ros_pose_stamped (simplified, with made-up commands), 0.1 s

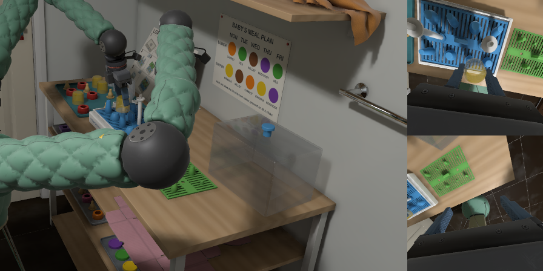R 600 -130 313, 0 0 -100, 0 -100 0, 110. L 543 259 170, 19 6 -98, 22 -97 -1, 47. Camera 256 -1306 798, 33 85 -42, 94 -31 10
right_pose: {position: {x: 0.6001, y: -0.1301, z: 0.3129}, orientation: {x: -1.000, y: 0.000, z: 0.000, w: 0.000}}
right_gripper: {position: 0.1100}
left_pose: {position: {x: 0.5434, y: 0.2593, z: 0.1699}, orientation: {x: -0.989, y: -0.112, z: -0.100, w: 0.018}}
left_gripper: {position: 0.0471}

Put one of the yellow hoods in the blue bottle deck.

right_pose: {position: {x: 0.6002, y: -0.1302, z: 0.3128}, orientation: {x: -1.000, y: 0.000, z: 0.000, w: 0.001}}
left_pose: {position: {x: 0.5596, y: 0.2245, z: 0.1480}, orientation: {x: -0.989, y: -0.110, z: -0.101, w: 0.012}}
left_gripper: {position: 0.0372}
